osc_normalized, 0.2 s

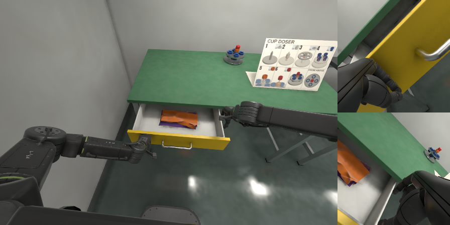R 526 -225 932, 0 0 -100, 100 0 0, 35, tips 12 6 104, 13 72 106, 5 37 63, -8 33 55, -18 32 50. L 462 150 748, 14 0 -99, -99 5 -14, 0, tips 12 -33 104, 15 -41 105, 6 -36 56, -8 -35 51, -18 -34 46. Base. Head 5 50. Camera 130 6 1444, 64 6 -77, 9 -100 0

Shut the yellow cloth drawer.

[0.000, 0.000, 0.000, 0.000, 0.000, 0.000, 0.12, 0.000, 0.000, 0.000, 0.000, 0.000, 0.000, 0.000, 0.000, 0.000, 0.000, 0.000, 0.000, 0.000, 0.000, 0.000, 0.126, -0.005, -0.004, 0.008, -0.033, 0.008, 1.00, 0.000, 0.000, 0.000, 0.002, -0.010, -0.002, 0.000, 0.000, 0.000, 0.000, 0.000, 0.000, 0.000, 0.000, 0.000, 0.000, 0.000, 0.000, 0.000, 0.000]
